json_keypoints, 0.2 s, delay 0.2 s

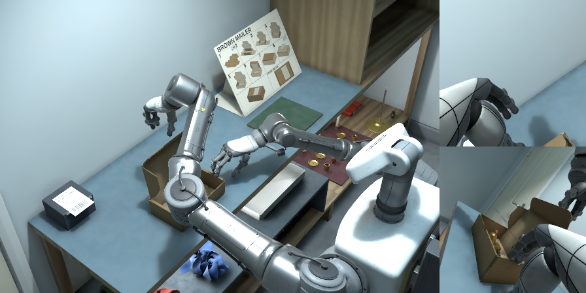R 648 -142 62, 24 41 -88, 45 76 47, 53, tips 13 16 134, 26 86 135, 7 86 135, -11 43 71. L 815 -34 243, 4 0 -100, -100 -2 -4, 48, tips 13 -19 134, 26 -83 135, 7 -83 136, -11 -44 72. Base. Camera -194 887 1289, 49 -59 -64, -78 -63 -2
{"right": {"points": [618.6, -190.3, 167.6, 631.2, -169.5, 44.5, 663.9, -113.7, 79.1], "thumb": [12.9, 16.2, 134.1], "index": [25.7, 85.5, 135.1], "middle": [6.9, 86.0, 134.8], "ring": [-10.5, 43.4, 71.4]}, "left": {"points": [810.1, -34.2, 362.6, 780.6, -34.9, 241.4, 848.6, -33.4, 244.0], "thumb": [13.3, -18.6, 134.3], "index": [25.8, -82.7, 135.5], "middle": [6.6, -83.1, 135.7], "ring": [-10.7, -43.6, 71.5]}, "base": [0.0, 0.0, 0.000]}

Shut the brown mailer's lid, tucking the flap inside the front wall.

{"right": {"points": [620.0, -189.1, 162.3, 631.8, -168.3, 39.7, 663.2, -115.3, 71.3], "thumb": [13.3, 16.7, 134.2], "index": [25.4, 82.9, 135.3], "middle": [7.0, 80.8, 134.4], "ring": [-10.5, 43.3, 70.8]}, "left": {"points": [768.3, -35.3, 351.4, 734.4, -36.4, 231.4, 802.2, -34.3, 231.4], "thumb": [13.0, -18.5, 134.3], "index": [25.8, -82.2, 135.5], "ring": [-10.7, -43.6, 71.6]}, "base": [-0.1, 0.0, 0.000]}
